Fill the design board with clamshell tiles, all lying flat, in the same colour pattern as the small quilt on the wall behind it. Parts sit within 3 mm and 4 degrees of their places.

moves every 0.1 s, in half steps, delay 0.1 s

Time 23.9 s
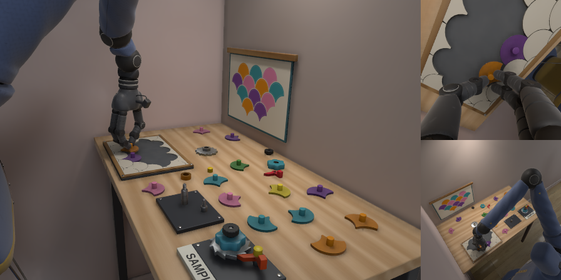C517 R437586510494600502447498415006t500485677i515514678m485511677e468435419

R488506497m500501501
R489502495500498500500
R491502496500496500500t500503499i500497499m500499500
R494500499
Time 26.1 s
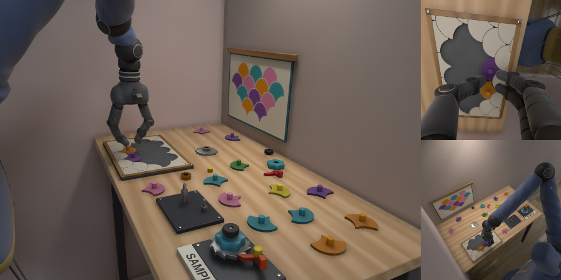C517 R446576489497600504407498464019t500479676i515520678m485520678e475432391

R536498433496564498500
R536500433496566498500e517508435
R537498431495566497500e513506435
R536496433496564500500e513508433
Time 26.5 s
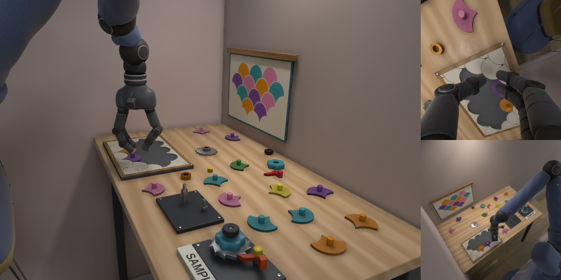C517 R455576474499600504401499514019t500479676i515520678m485520678e479433375

R536500433496566500500e534528427
R537500431496566500500e548546425
R538504432496564500500e534540427
R537506435496564498500e521530431
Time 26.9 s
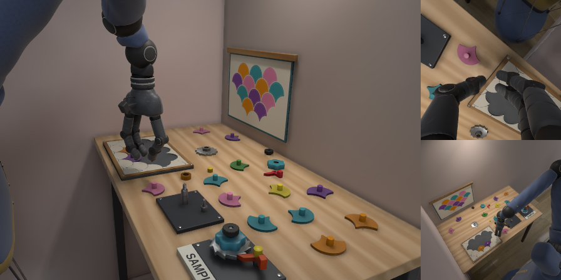C517 R464576458500600502420499561019t500479676i515520678m485520678e487440358

R529508443496550498500e536548437
R525512452496534500500e540552448
R515516472498516499500
R504512491498504499500
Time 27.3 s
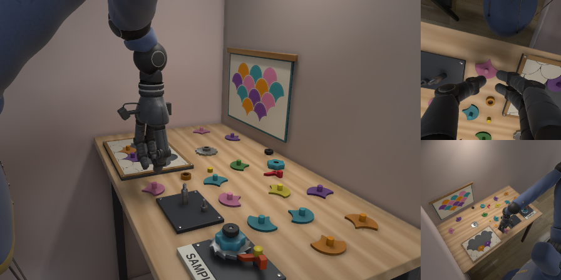C517 R471579446500600501445499584019t500479676i515520678m485520678e493449347

R497504501498500499500
hold
hold
hold
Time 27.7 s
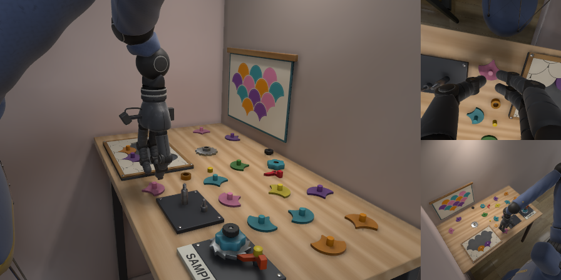C517 R471581446500600500445500584019t500479676i515520678m485520678e493449347

R498506499
R500514500
R500520500
R500522500t500502500i500498500m500498500
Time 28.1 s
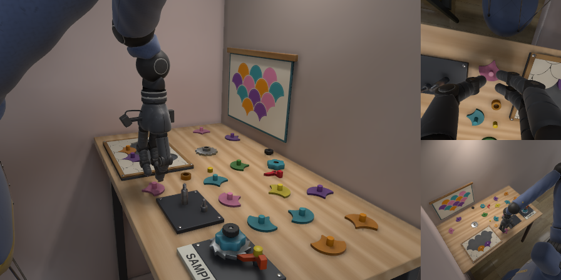C517 R471583446500600500445500584019t500479676i515520678m485520678e495451348

R497522501t500502499i500498499m500499500
R497518501t500503500i500497500m500498500
R498510499t500504500i500495500m500496500
R498504499
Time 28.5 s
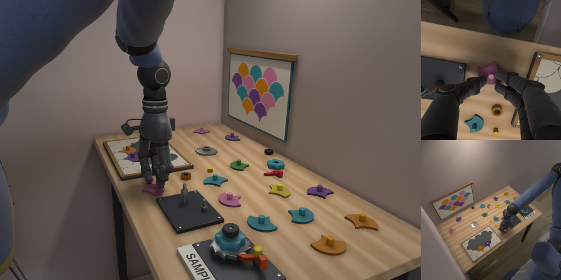C517 R471588446500600500445500584014t500481676i515518678m485519678e497454350

Rt500503500m500496500
Rm500499500
Rt500503499i500498499m500499500
Ri500497499
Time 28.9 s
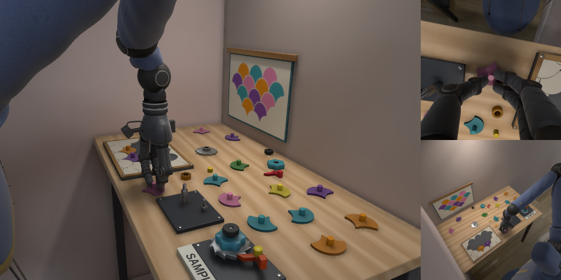C517 R471588445500600500445500584008t500484676i515515678m485515678e497454350

R497496501t500503499i500496499m500498500
R497488501e494494493
R496478503e489488490
R494460513501498498500t500503499e485482495
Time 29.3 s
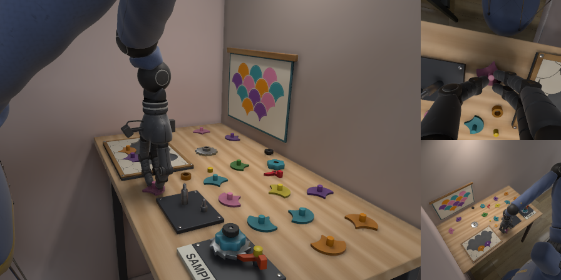C517 R471587446500600500445500584006t500485676i515514678m485513678e496452350

R489446528e480476506
R484448554500496500500e481472535
R478462576e487476565
R476478586500498500500e493482581
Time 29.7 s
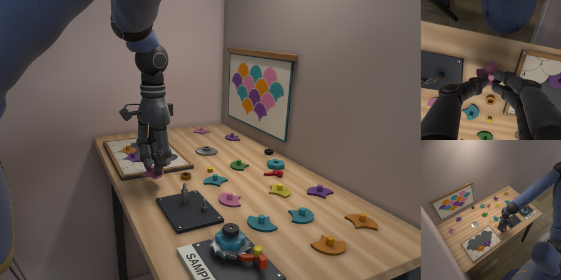C517 R469577454501600500443500582006t500485676i515514678m485513678e491445358

R473490587500496500500e495490586
R474496585500496500500e497494587
R474500585e497500587
R475506587503498499500e497504587
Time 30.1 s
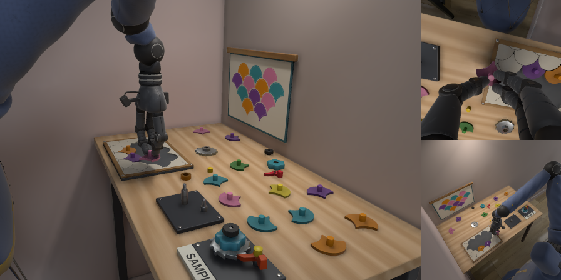C517 R464575474501600499442501581006t500485676i515514678m485513678e489443379

R475512583503496499500e499510583
R481524560e504516566
R488534534502496501500
R493528515
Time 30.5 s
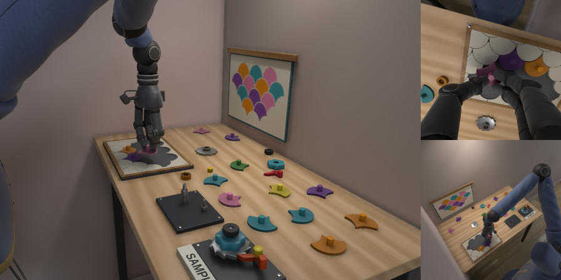C517 R459580489501600500440501580006t500485676i515514678m485513678e489445395

R498514504
hold
hold
hold
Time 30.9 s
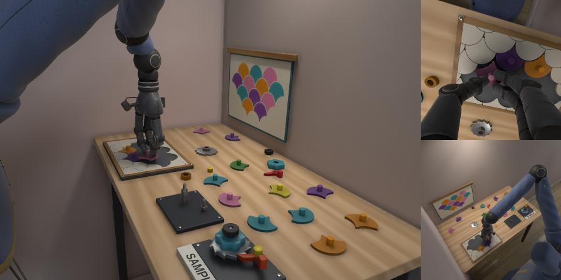C517 R459583490501600500439500579006t500485676i515514678m485513678e490446396

Ri500495498
R497500501
R496504500501508498500
R495508497501514498500
R496510498
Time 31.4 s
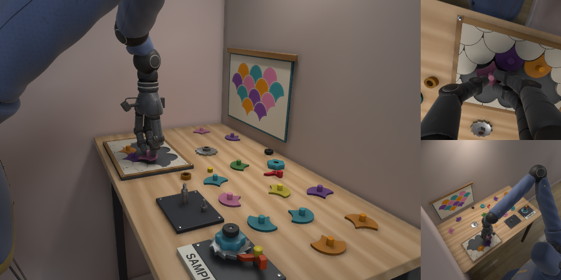C517 R459584490501600501442500582006t500485676i515514678m485513678e491447396

R497510501500504500500
R496506500
R493504497
R493502497500496500500
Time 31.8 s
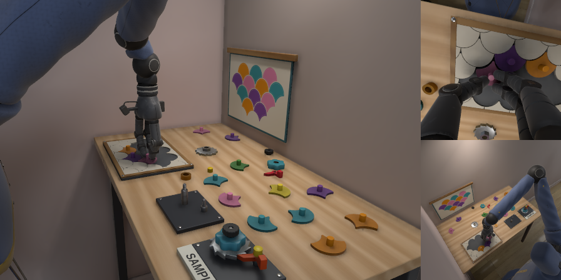C517 R458586490501600501445500583006t500485676i515514678m485513678e492449397

R494500499
R496500500
hold
hold
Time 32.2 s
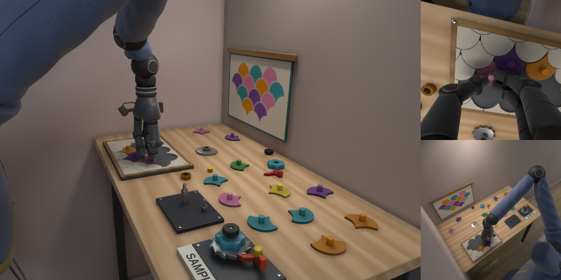C517 R458587489501600501443500582006t500485676i515514678m485513678e492449397

R497498501501494498500t500501500i500498500e495496502
R497498501501490498500t500499500i500499500
R496498500500492500500t500498500i500501500m500502500
R498498499t500497500i500503500m500503500
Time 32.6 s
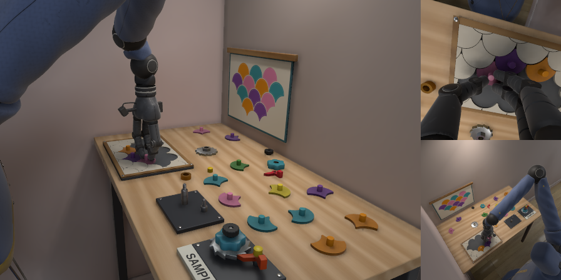C517 R458587489501600501439500580008t500484676i515514678m485513678e491448397

R498490499498504499500t500496500i500504500m500505500
R500480500498508499500i500504500
R512466493500494500500i500503500m500504500
R530456483500476500500t500498500
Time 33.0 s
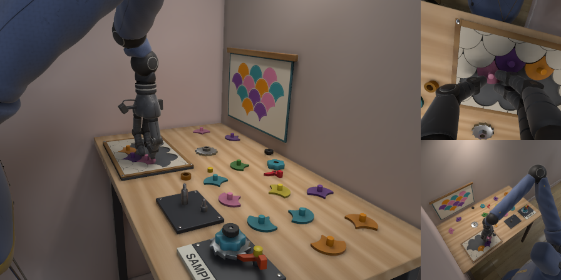C517 R459583489501600501439500579016t500480676i515519678m485518678e490446394

R555462466500458500500e496482434
R578476455500446500500i500501500e502488426
R589486451500440500500e508498426
R590492449500440500500e506502435
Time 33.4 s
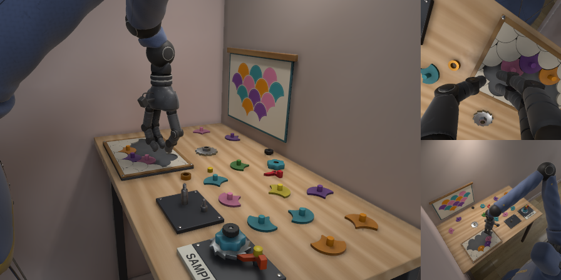C517 R475577479500600501414500551018t500479676i515520678m485519678e490443378

R588496448499440497500e509508438
R590498449499440497500e527530438
R590502449499440497500e545552437
R587506450499442497500e545556442
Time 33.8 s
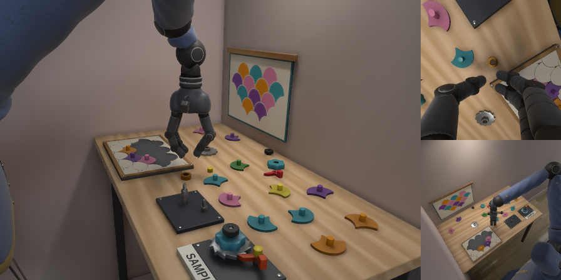C517 R496577468500600501400500507019t500479676i515520678m485519678e496450363

R570510460499454497500e542558453
R548512472499468497500e532548469
R526512486499484497500e518528489
R508508497499496497500
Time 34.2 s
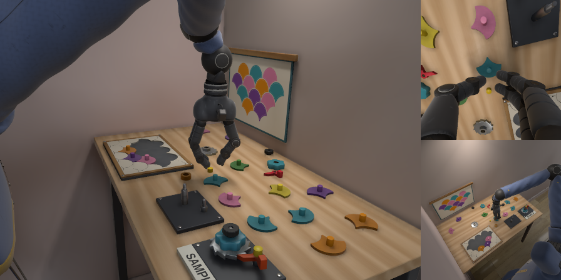C517 R508580461500600501402500481019t500479676i515520678m485519678e502459355

R500504500
R497500501
hold
hold
R498506499
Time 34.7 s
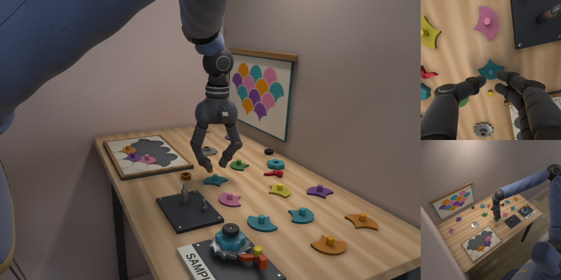C517 R508581460500600500402501481019t500479676i515520678m485519678e502459356

R498514499
R497520501
R497522501i500499500m500501500
R497520501t500503499i500497499m500499500
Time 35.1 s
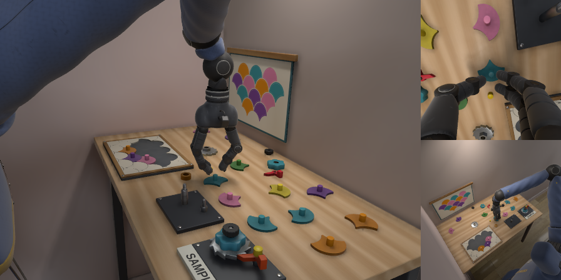C517 R509586460500600500402501481019t500479676i515520678m485520678e504462356

R497516501t500503501i500496500m500498501
R497510501t500504500i500495500m500496500
R497506501t500504500i500496500m500496500
Rt500502500i500499500m500499500
